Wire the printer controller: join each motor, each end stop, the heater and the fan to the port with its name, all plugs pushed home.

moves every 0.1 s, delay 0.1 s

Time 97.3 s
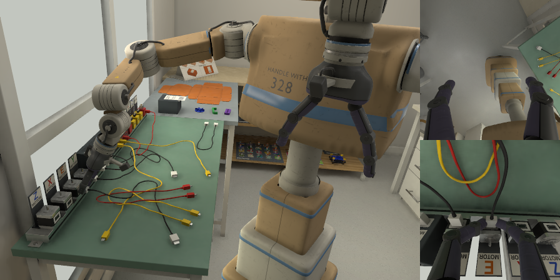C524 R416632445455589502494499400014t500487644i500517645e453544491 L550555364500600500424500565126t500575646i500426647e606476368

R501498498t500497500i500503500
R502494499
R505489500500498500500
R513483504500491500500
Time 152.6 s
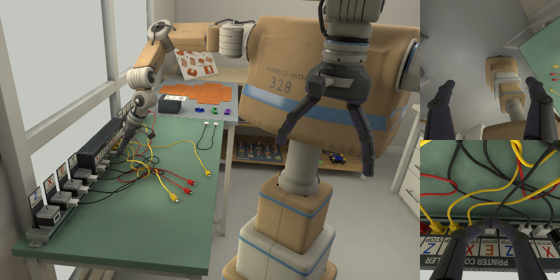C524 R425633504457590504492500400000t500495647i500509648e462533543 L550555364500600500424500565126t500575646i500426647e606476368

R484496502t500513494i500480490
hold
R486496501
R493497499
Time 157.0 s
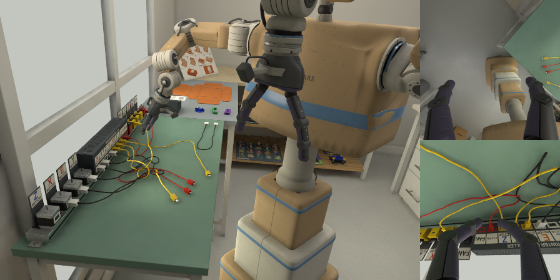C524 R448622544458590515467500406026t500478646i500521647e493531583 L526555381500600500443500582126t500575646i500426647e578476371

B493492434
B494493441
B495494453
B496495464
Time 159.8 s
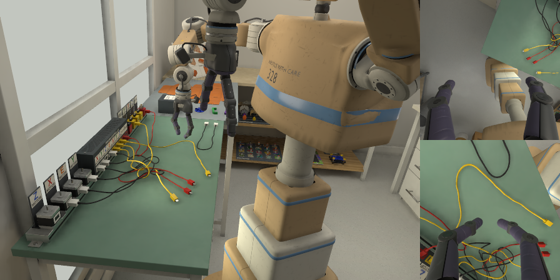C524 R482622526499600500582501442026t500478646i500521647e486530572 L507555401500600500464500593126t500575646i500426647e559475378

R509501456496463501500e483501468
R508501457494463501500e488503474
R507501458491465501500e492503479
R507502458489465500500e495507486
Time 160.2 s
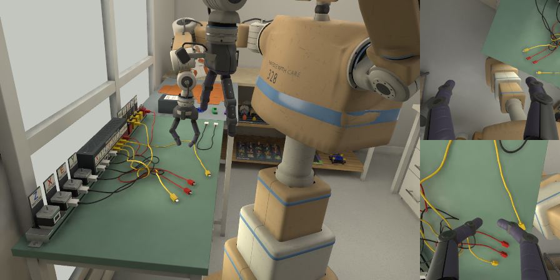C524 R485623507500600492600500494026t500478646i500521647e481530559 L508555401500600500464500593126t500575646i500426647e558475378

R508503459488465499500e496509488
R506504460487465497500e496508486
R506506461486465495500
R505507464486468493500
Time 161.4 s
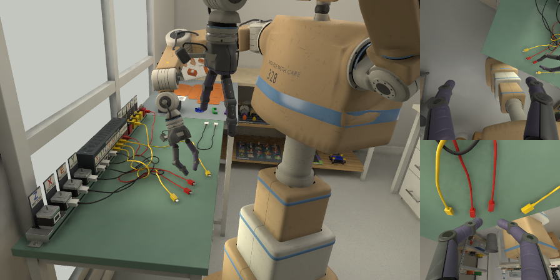C524 R491630476534590473562500578026t500478646i500521647e478539542 L508555401500600500464500593126t500575646i500426647e559475378

R501503500500501500500
R501510502500503500500
R501517502500503500500
R501522502500503501500
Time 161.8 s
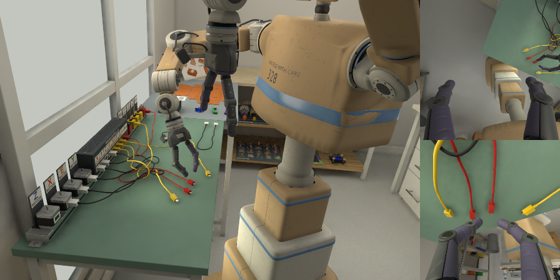C524 R491634477534590472564500576026t500478646i500521647e478542542 L508555401500600500464500593126t500575646i500426647e559475378

R501521502
R501515501500501500500
R500506500t500505500i500495500
R501502500
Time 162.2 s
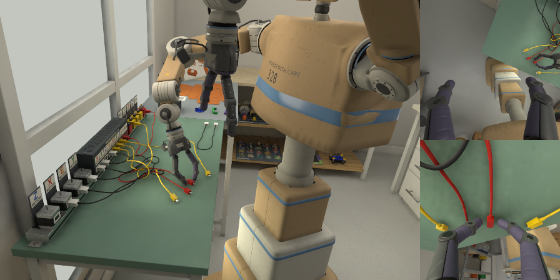C524 R491641477533590471566500575026t500479646i500521646e479546541 L508555401500600500464500593126t500575646i500426647e559475378

hold
Rt500505500i500495500
Rt500505500i500495500
R502502501t500505500i500495500
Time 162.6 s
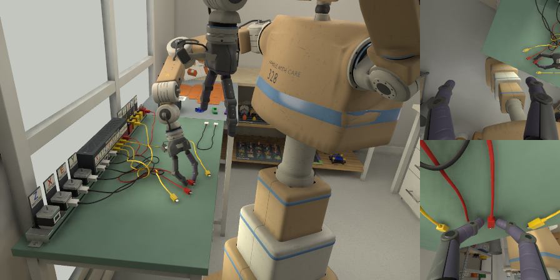C524 R491641477533590470566501575018t500483646i500517647e479546541 L508555401500600500464500593126t500575646i500426647e559475378

Rt500506500i500495500
Rt500506500i500495500
Rt500506500i500495500
Rt500508497i500490496
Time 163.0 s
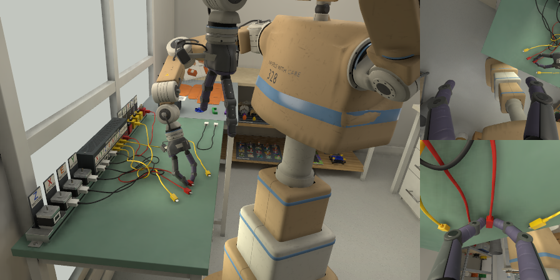C524 R491641476532590470566501575011t500485647i500513647e479546541 L508555401500600500464500593126t500575646i500426647e559475378

Rt500523487i500469481
Rt500535476i500454463
R503499503t500537473i500452458
R502494503501501500500t500536475
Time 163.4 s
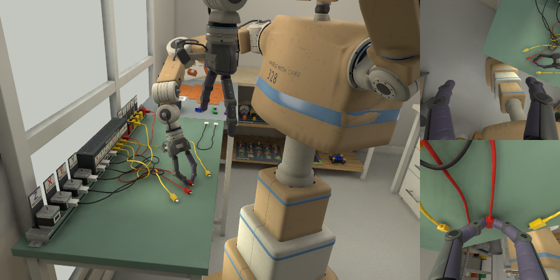C524 R491642477533590470566501575006t500488645i500511646e479546541 L508555401500600500464500593126t500575646i500426647e559475378

R500485505501506500500i500451458
R497473510500513500500t500531481i500456466
R492468521500522500500t500526485i500461474
R487468534500530500500t500521489i500468481
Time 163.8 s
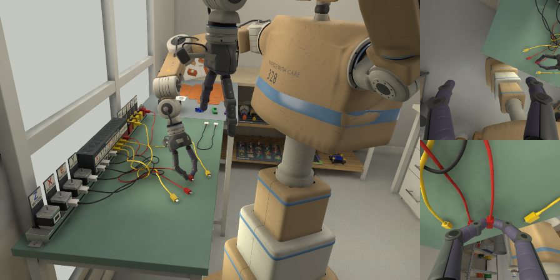C524 R489634480528590466576501565006t500489645i500511646e480542553 L508555401500600500464500593126t500575646i500426647e559475378

R483473543500535499500e521484559
R480478549500538499500t500525487i500464477e528486559
R479484551500538500500t500528483i500460471e533489554
R477488551500539500500t500532480i500456466
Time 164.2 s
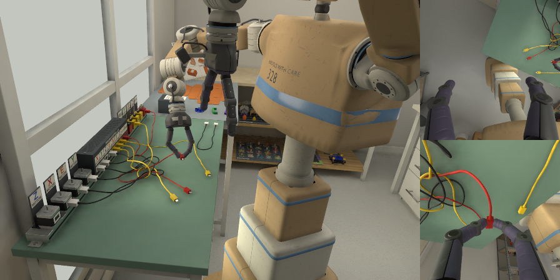C524 R480624499508590457598500518006t500488645i500511646e491536579 L508555402500600500464500593126t500575646i500426647e559476378

R477491551500538500500t500535477i500453461
R477494551500538500500t500534477
R477496550500538500500t500531481i500457467
R477497549500538500500t500525486i500463475
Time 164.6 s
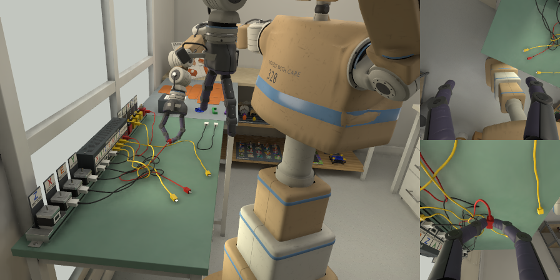C524 R468621520483590459593500462006t500489645i500511646e505534594 L508555402500600500464500593126t500575646i500426647e559476378

R476499550501538500500t500520490i500469482
R475501550501538500500t500517492i500473486
R475504549501538500500
R474507547500538500500
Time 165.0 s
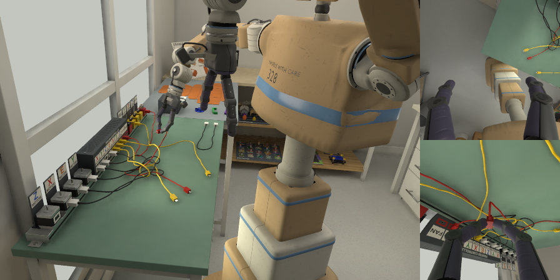C524 R456621542465590474558500418007t500488646i500511646e512533599 L508555402500600500464500593126t500575646i500426647e559476378

R473512544500538501500i500473485
R474518540501537501500t500522489i500468481
R479518531501531500500t500525486i500464476e479506486
R485515518501521500500t500529483i500459471
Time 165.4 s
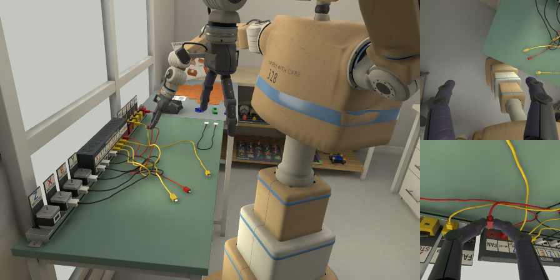C524 R444628561456590497507499400007t500488646i500511646e507535595 L508555402500600500464500593126t500575646i500426647e559476378

R492509508501512501500t500532480i500456466
Rt500531480
R501499500t500526485i500462474
Rt500520490i500469482
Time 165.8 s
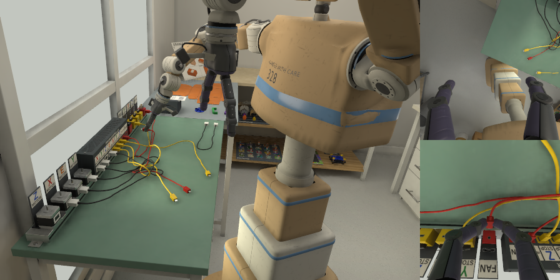C524 R440632564456590504491500400006t500489645i500511646e504536593 L508555401500600500464500593126t500575646i500426647e559475378

Rt500517492i500473485
R496497500500499500500
R486496502498497501500
R480496502498496502500
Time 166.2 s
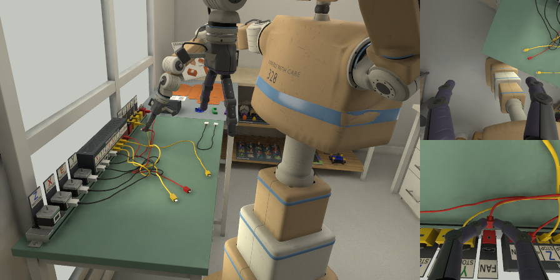C524 R438632564456590503492500400007t500488646i500511646e504536592 L508555401500600500464500593126t500575646i500426647e559476378

R480497502
R485498501
R492498500
R497498500
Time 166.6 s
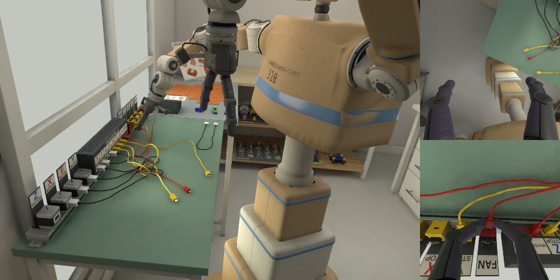C524 R430632565455589500495498400007t500488646i500511646e501537590 L507555402500600500464500593126t500575646i500426647e559476378

R498498500
R499498500
R499498500
R498499500
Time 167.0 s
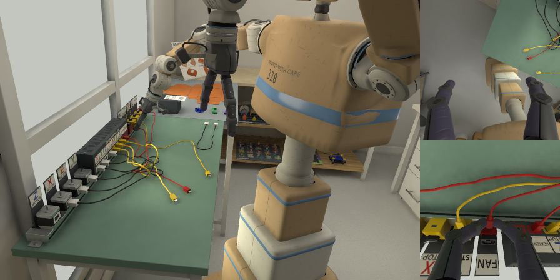C524 R429632565455589500495498400007t500488646i500511646e500537589 L508555402500600500464500593126t500575646i500426647e559475378

R497499500
R496498500t500519490i500470482
R494498500t500523488i500466478
R493498500t500527485i500461473
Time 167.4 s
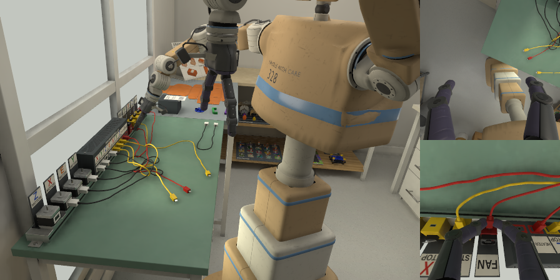C524 R428632565455589500495498400007t500488646i500511646e499537588 L508555401500600500464500593126t500575646i500426647e558476378

R492498500t500530482i500458468
R490498500t500533479i500454463
R488497501t500536476i500451458
R490498500
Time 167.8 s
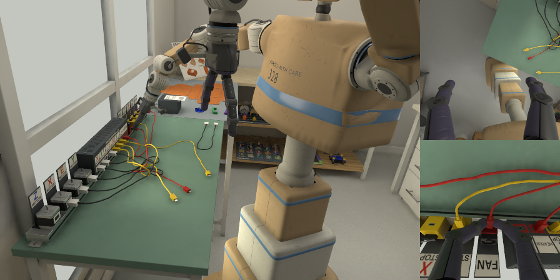C524 R426632565455590500495498400006t500489645i500511646e498538587 L508555401500600500464500593126t500575646i500426647e558476378

Rt500536475i500452459
hold
hold
R497498500500500501500t500520490i500471484
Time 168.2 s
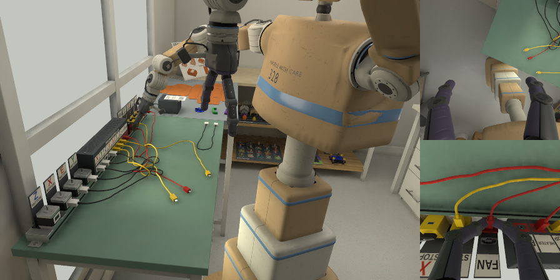C524 R426632566456590501495498400005t500489645i500511645e498538586 L508555401500600500464500593126t500575646i500426647e558476378

R500498499500500500500t500500501i500499500
R501498499t500498500i500501500
R501498499500500500500t500496500i500503500
R502495499t500497499i500503500
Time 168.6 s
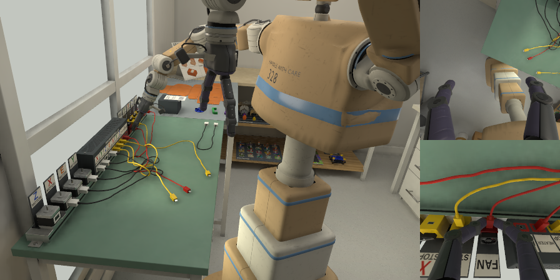C524 R426632565456590501495498400012t500486646i500514646e498538587 L507555402500600500464500593126t500575646i500426647e558476378

R505490497500498500500
R511483489500493500500i500502500
R516479480500487500500t500495500i500506500
R521480468500479500500t500495501
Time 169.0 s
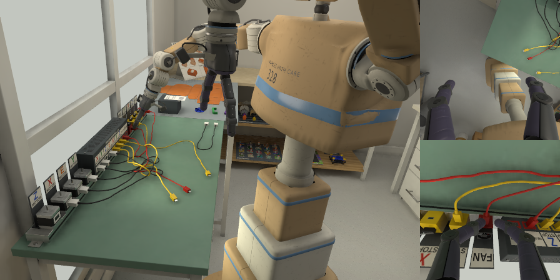C524 R430626561457590496506499400018t500483645i500517646e501535590 L508555402500600500464500593126t500575646i500426647e559475378

R524484456500472500500t500496501
R524488449500469500500
R523492447500469500500t500499500e493496495
R524495445500468500500
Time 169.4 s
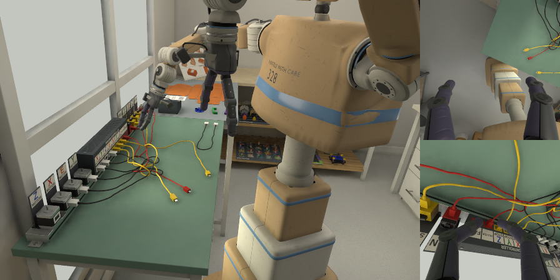C524 R440622541462590479547499412026t500479646i500521646e502533591 L508555402500600500464500593126t500575646i500426647e559476378

R523496444500467500500
R523498445500468499500
R523498446499469499500
R523499444499468500500
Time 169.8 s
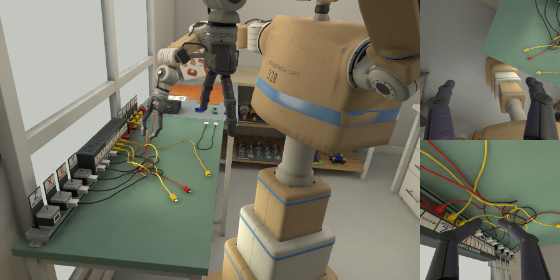C524 R451621517476590464582499443026t500478646i500521646e495534584 L508555401500600500464500593126t500575646i500426647e559476378

R522500445500468500500
R522501444500468500500e474500464
R522501444499468500500e473500457
R521502446500469500500
